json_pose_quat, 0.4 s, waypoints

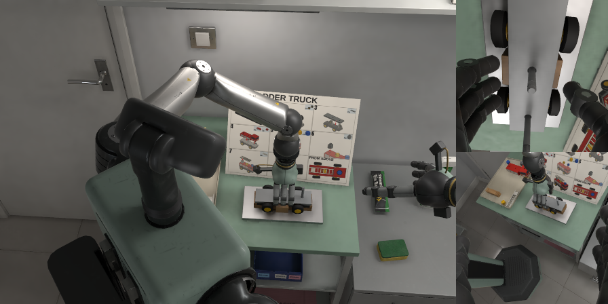R 550 -109 511, -9 78 -61, 97 -8 -24, 126, tips 0 -75 145, 23 74 147, 0 74 147, -23 74 147. L 541 244 79, 0 -1 -100, 62 78 -1, 64, tips 0 42 145, 23 -40 146, 0 -40 146, -23 -40 147. Base. Camera -109 -486 1443, 34 54 -77, 83 -56 -3
{"right": {"position": [0.550, -0.109, 0.511], "rotation": [0.369, -0.694, -0.570, -0.239], "gripper": 0.126, "thumb": [0.000, -0.075, 0.145], "index": [0.023, 0.074, 0.147], "middle": [0.000, 0.074, 0.147], "ring": [-0.023, 0.074, 0.147]}, "left": {"position": [0.541, 0.244, 0.079], "rotation": [0.003, 0.328, 0.945, -0.004], "gripper": 0.064, "thumb": [0.000, 0.042, 0.145], "index": [0.023, -0.040, 0.146], "middle": [0.000, -0.040, 0.146], "ring": [-0.023, -0.040, 0.147]}, "base": [0.000, 0.000, 0.000]}

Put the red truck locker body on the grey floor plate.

{"right": {"position": [0.549, -0.109, 0.511], "rotation": [0.368, -0.694, -0.570, -0.240]}, "left": {"position": [0.511, 0.301, 0.124], "rotation": [0.115, 0.335, 0.931, 0.084]}}
